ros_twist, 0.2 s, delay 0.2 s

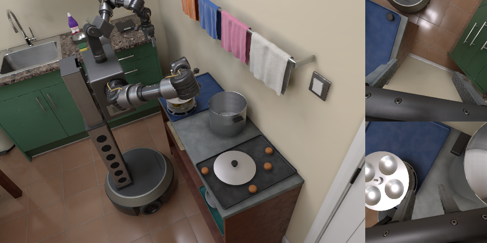R 481 -203 206, 33 27 -91, 63 -77 0, 46. L 412 372 308, 0 0 -100, -16 99 0, 110. Base. Camera 46 -1363 1184, 20 69 -69, 91 -39 -12

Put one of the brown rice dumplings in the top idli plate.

right_twist: {linear: {x: 0.076, y: -0.265, z: 0.028}, angular: {x: -0.01, y: -0.02, z: -0.54}}
right_gripper: {position: 0.046}
left_twist: {linear: {x: 0.000, y: 0.000, z: 0.000}, angular: {x: 0.00, y: 0.00, z: 0.00}}
left_gripper: {position: 0.110}
cmd_vel: {linear: {x: 0.000, y: 0.000}, angular: {z: 0.00}}
